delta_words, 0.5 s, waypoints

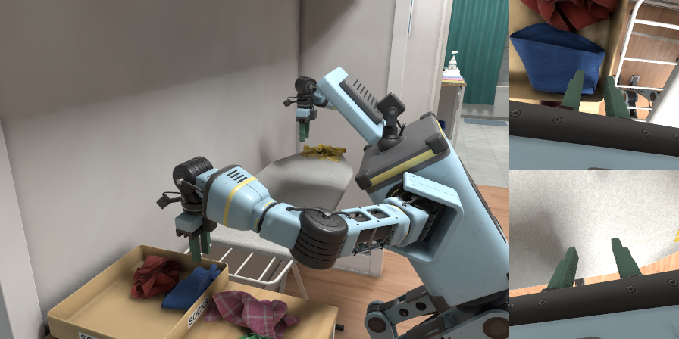R 202 425 1645, 0 100 0, 38 0 92, 49. L -133 517 881, 2 100 7, 47 -7 88, 28. Base. Camera 1466, 0 33 95, 100 1 0

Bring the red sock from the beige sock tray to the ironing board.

R right 0 L left 47 up 71 near 8 tipnear 2 ccw 5 tipleft 1 open 34 B500500500
